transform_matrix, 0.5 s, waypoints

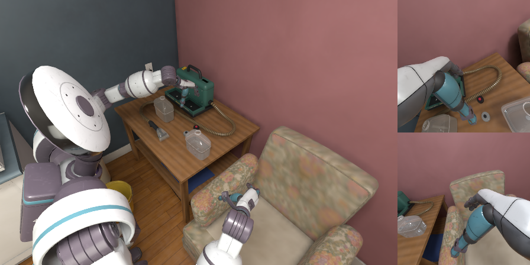R 607 -191 978, 9 71 -70, 99 -12 0, 119, tips 21 -14 152, 30 130 154, 6 130 154. L 734 476 1038, 9 2 -100, -95 -30 -9, 119, tips 21 14 152, 30 -130 154, 6 -130 154. Base. Camera 216 -531 1797, 37 63 -68, 87 -50 0
right matrix: 0.082 0.993 0.088 0.607 0.697 -0.120 0.707 -0.191 0.713 0.004 -0.702 0.978; gripper: 0.119; thumb: 0.021 -0.014 0.152; index: 0.030 0.130 0.154; middle: 0.006 0.130 0.154
left matrix: 0.305 -0.948 0.088 0.734 -0.952 -0.304 0.021 0.476 0.007 -0.090 -0.996 1.038; gripper: 0.119; thumb: 0.021 0.014 0.152; index: 0.030 -0.130 0.154; middle: 0.006 -0.130 0.154
base: 0.000 0.000 0.000

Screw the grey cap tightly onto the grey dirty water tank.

right matrix: 0.082 0.993 0.088 0.608 0.697 -0.121 0.707 -0.191 0.712 0.004 -0.702 0.978; middle: 0.006 0.130 0.155
left matrix: 0.305 -0.948 0.087 0.735 -0.952 -0.304 0.020 0.476 0.007 -0.089 -0.996 1.037; thumb: 0.021 0.013 0.152
base: 0.002 0.082 0.066
